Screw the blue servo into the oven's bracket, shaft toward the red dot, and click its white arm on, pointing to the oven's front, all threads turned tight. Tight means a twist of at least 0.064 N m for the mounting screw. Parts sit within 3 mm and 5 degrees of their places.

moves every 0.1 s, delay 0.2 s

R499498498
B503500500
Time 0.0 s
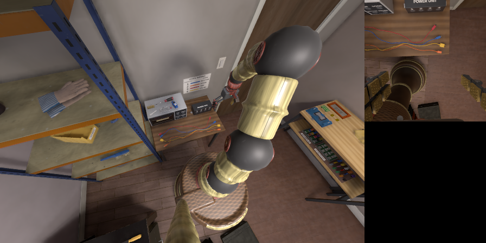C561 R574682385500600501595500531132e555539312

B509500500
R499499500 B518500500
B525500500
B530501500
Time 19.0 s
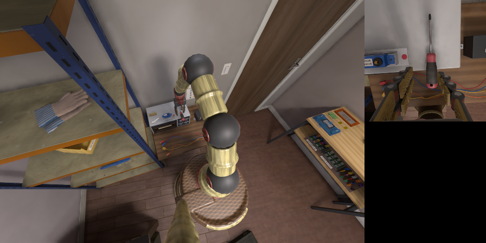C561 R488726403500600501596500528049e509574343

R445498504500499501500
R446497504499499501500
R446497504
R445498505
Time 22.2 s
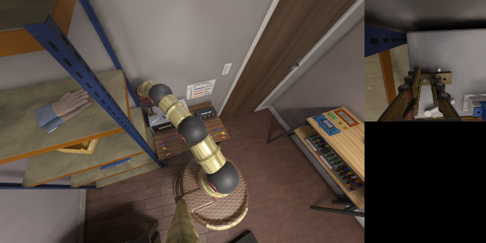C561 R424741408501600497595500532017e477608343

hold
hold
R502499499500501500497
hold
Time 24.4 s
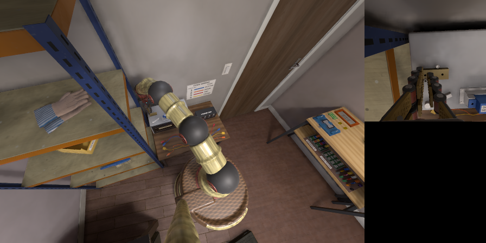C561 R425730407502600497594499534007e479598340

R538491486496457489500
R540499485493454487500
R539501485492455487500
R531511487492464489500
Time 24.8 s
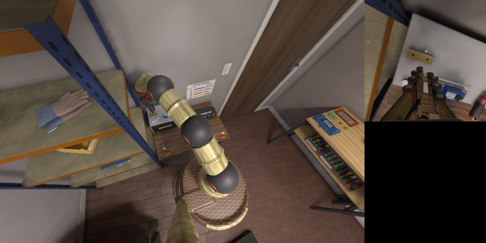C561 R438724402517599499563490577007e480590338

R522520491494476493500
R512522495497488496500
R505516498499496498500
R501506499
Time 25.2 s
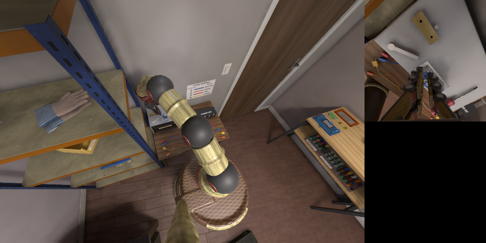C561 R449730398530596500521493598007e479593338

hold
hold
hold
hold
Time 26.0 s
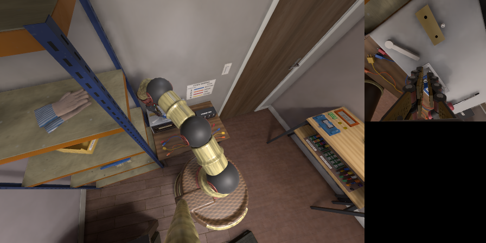C561 R450733398531595501520493598007e478595338

R504501498
R502500499
hold
R501498500
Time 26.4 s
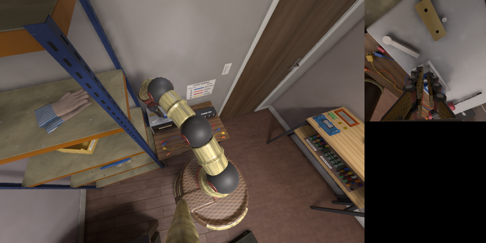C561 R452735397531595500520494598007e479595339

hold
Re496502505
hold
R502499499
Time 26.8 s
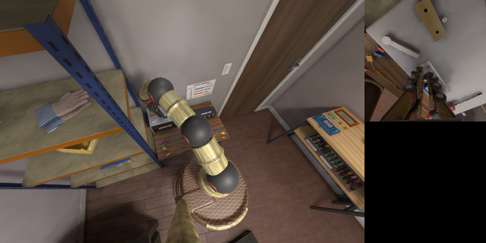C561 R452735397531595500520494598007e479595339

hold
R501500498
R501501499
R502502499
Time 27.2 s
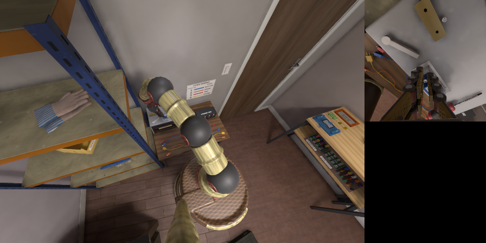C561 R452735398531595500520494598007e479595339

R503500499501500502500
R503499499501500504500
R503499499500500505500
R504499499500500505500
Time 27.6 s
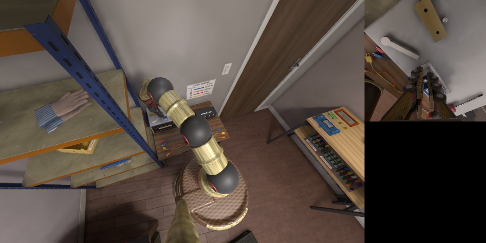C561 R453736397529596500520494598007e480594339

R502499498500500504500
hold
hold
R502499499500500500506
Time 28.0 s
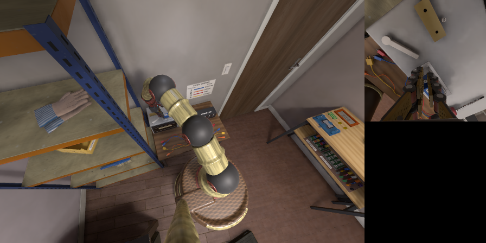C561 R453736398524597501520494598006e481592339

hold
hold
hold
hold
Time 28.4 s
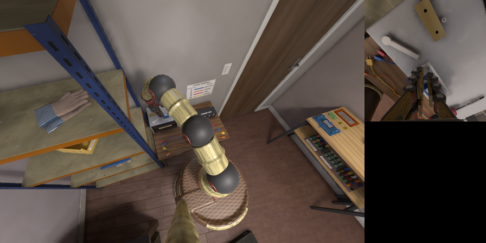C561 R453736398524597501520494598009e481592340

R501498499
hold
hold
R500494499
R498485499
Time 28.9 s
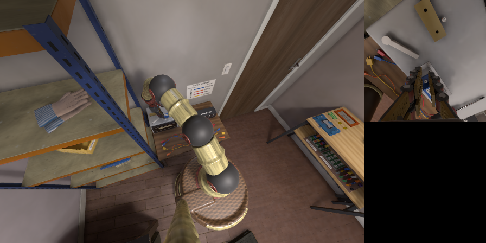C561 R453736397524597501520494598012e481592339

R495477502500506503506
R491472508501516506500
R487476515501528509500
R482486522499538512500
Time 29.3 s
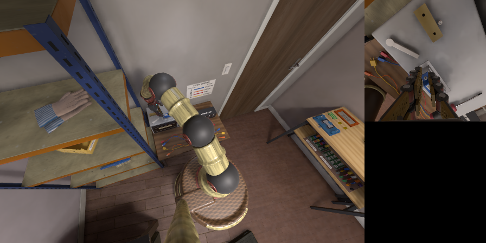C561 R449727400519598499535495594015e483588339

R481498525497545514500
R479500527495547513500
R479502525492547512500
R478506524489546511500
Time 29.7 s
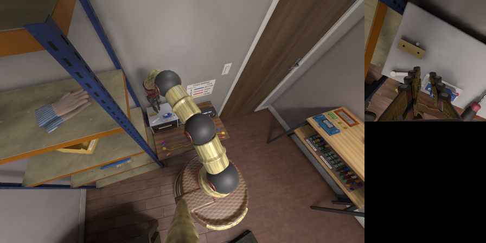C561 R440726410497599488584509554018e488592345

R482516517489538508500
R488526509492523505500
R493528500496510502500
R497521498498503501500
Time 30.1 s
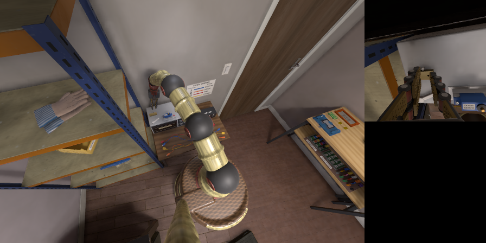C561 R433732416481596480597521511018e490607353

R500511497
hold
hold
hold
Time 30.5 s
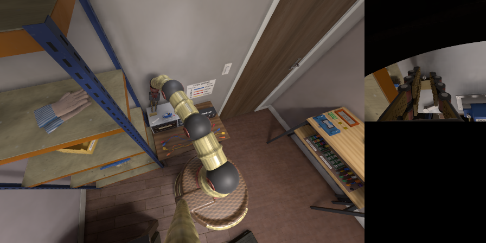C561 R433739416480596478597522508018e490612354

R501499499
hold
hold
R501498498
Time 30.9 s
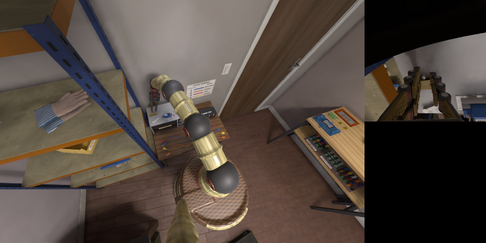C561 R432739416480596479597522508018e490613354

R501498498
hold
R501498499
hold
R501499499500500500497
R500502498
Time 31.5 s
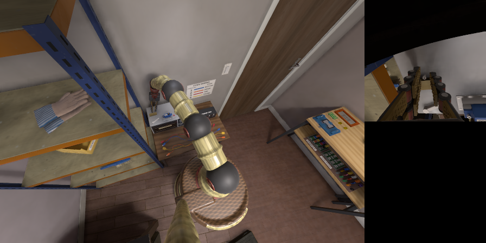C561 R432739416480596479597522509018e490613354

R499506497501501500500
R499506497
R500503497
R501500498
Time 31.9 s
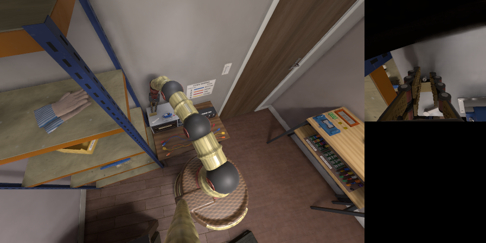C561 R431742415480596479597522508015e489614354

hold
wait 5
R502497499
hold
hold
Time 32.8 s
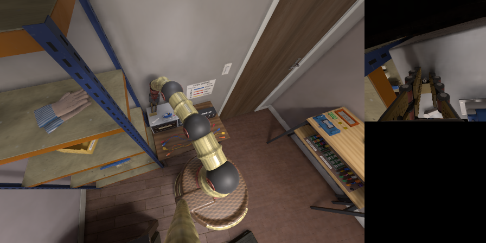C561 R431742415480596480597522508015e489614354

hold
hold
R501498498
hold
hold
hold
R502498499500500500493
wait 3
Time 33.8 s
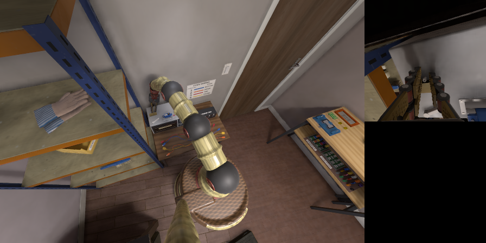C561 R431742415480596479597522508015e489614354

hold
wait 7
R502492500
R502484500
R503471500
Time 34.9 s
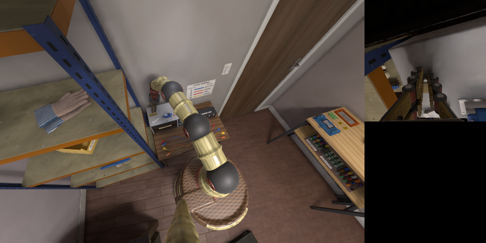C561 R431742415480596479597522508008e489614354

R505463499499502500500
R514460497498512500500
R527466492497524500500
R539479489494536500500
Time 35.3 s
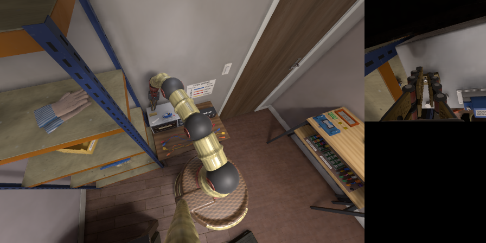C561 R434728415479596480598522501008e492602352

R546491487492544500500
R549499486490547501500
R549498486489547502500
R549498486487546503500
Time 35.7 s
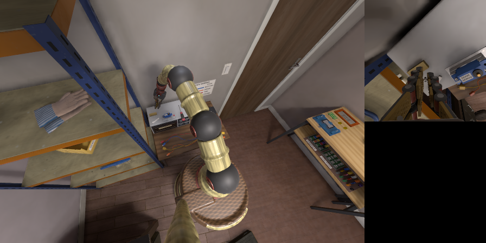C561 R449723411469594486585520451008e504585350

R549498486485546503500
R549500486484545504500
R546502486484542505500
R535514489487532504500
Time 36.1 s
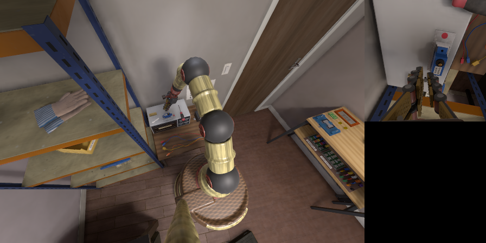C561 R469723406457590493532508406008e519577348

R522525493491520503500
R510526496496509501500
R503517499
R500507499
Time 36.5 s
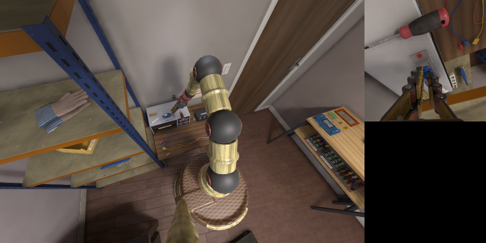C561 R481731403450587497491492401008e525582352

R500501497500500500500
hold
hold
R497499500501500500500
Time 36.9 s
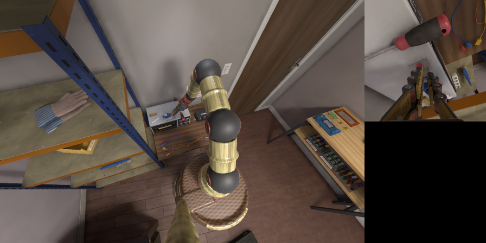C561 R482734402450587498491492401008e526583351

R492500501501500499500
R490500501501500499500
R492499500501500499500
R496500499
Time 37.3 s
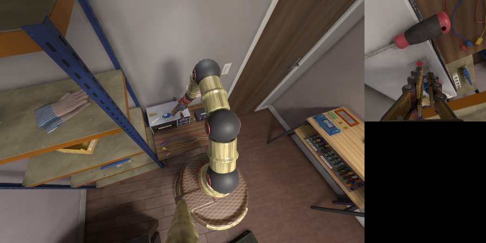C561 R479735403451587499490493401008e524584352

R498500498
hold
R501499499
hold
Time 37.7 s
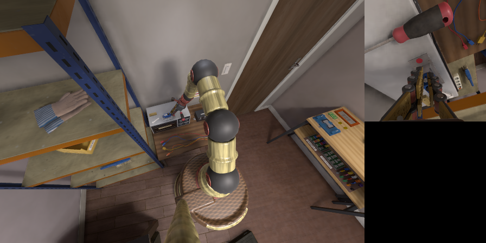C561 R478735403451587499490494401008e523584351

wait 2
R500499499
R500500499
hold
R501501499
R501501498500501499500
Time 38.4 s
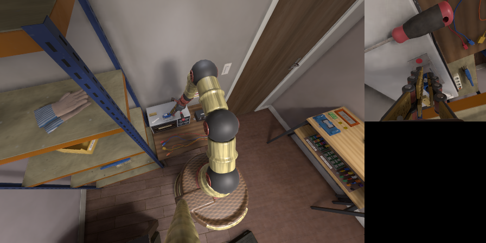C561 R477736403451587499490494401008e523584352

R500501498499502494500
R499499498498504488500
R497498498498505485500
R497498498499503490500
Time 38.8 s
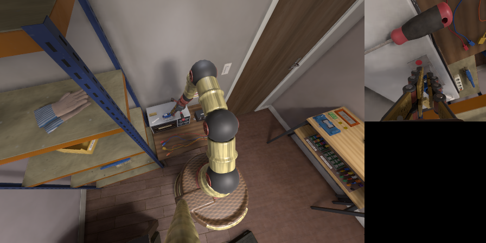C561 R477736403459591499487493401007e519583351

R500499499500500501500
R502499499
hold
hold
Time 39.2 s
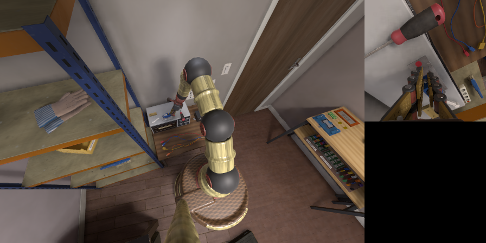C561 R477736403464593499484493402007e518582351

hold
R500498499500499500506
hold
R500498499500500501500
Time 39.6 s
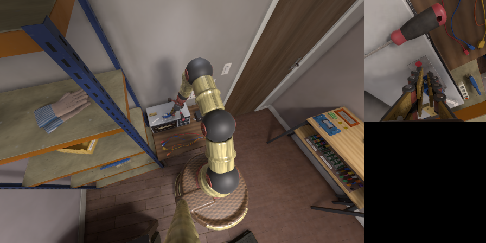C561 R477736403464593499484493401007e517582351

hold
hold
hold
hold
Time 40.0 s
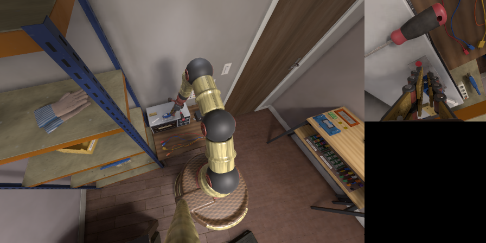C561 R477736403463593499485493401012e517582351

hold
R502498499
R504490499
R505480500
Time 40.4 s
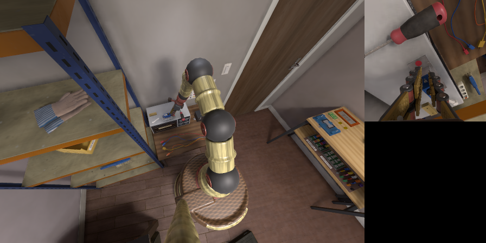C561 R477736403463593499485493401013e518582351

R507465500502495499500
R508456497505488497500
R513464496509475494500
R519483493512462491540
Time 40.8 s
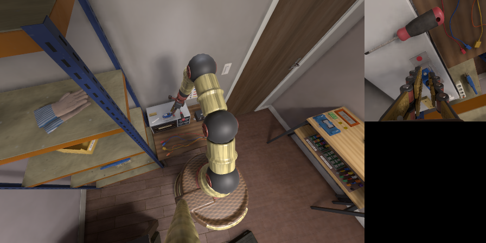C561 R479724402465594500492497400013e520572345

R522496493513454490540
R523498494512451490540
R524497493511450489540
R524496492509450489540
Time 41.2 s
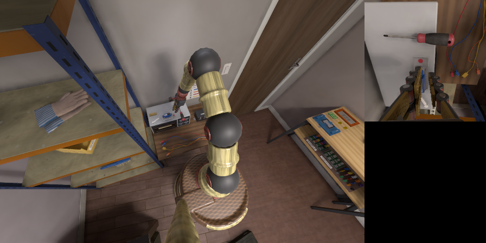C561 R489719400479598500559512420015e520567341

R523497490508450489538
R523498489509450489500
R522503484516459491500
R519507478523471496500
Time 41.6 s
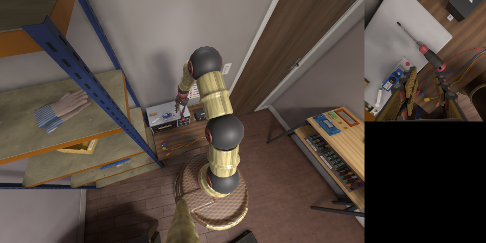C561 R497719397493600503596508472043e520563338

R513508476525484500500
R508507481523493503500
R505509485520498505500
R506512486522500507500
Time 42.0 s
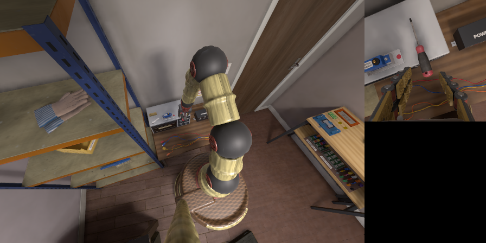C561 R502722390490594533599510503056e521560331

R506515484526501508500
R506518483528500508500
R506519484528500508500
R505520487528500508500
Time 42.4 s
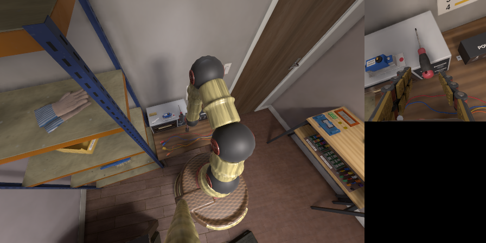C561 R504729383480572567598519509056e520572334

R505520490529500508500
R504521492529500508500
R503521494528501508500
R503519495526501508500
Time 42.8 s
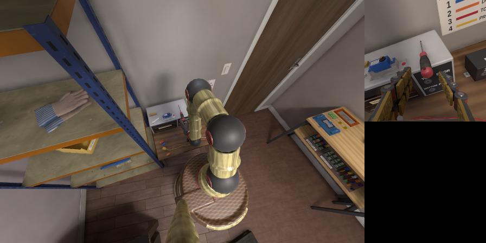C561 R505737380473542587595525517056e517607341

R502516496522500507500
R502511497516500505500
R502507498511500503500
R502503498e504515490
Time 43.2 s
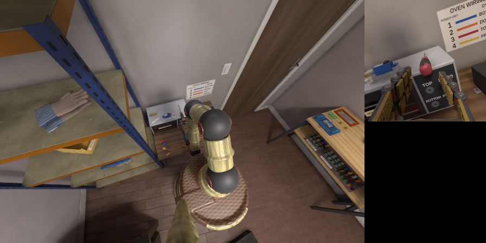C561 R506744379471510595593528525056e517637341

R502501498502500500500
hold
hold
hold
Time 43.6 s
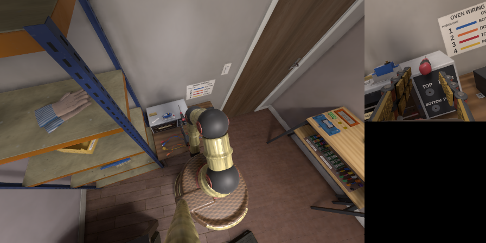C561 R506745379471504596592528527056e518642338

hold
R501499500
R501499500
R501499500
hold
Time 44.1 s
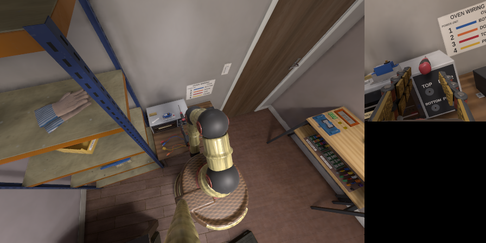C561 R506746379471505596592528526056e518642338

hold
R499496507
R497494516499500500500
R495494524
R495496526
R495498525
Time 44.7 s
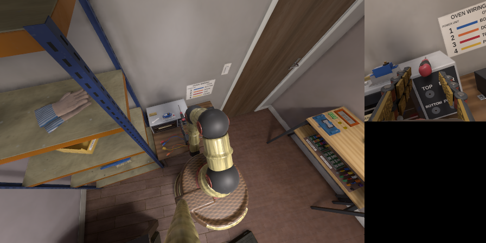C561 R504744385471505596592528526056e518639340

R495499521500500500464
R497499514
R498498509
hold
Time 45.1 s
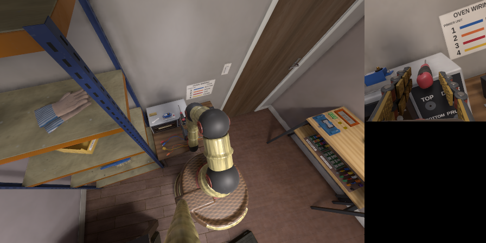C561 R502745393471505596592528526056e518638341

hold
R501499499
hold
hold
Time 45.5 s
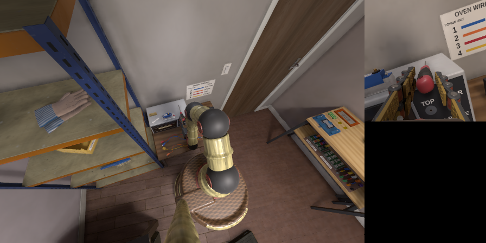C561 R501744395471505596592528526032e518638341

hold
hold
R501492499
R500483499498500499500
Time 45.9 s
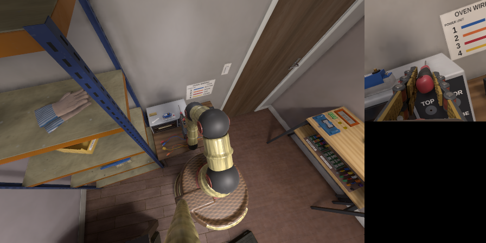C561 R501744395471505596592528526030e518638342

R498471496493499495500
R496462492489498490500
R494458491488495480500
R493458492489491470500
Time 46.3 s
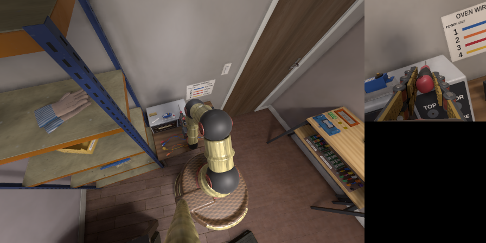C561 R501737394471514595594525525030e517619339

R491458493490486463500
R490459495490481458500
R489460498491476456500
R488462500491473457500
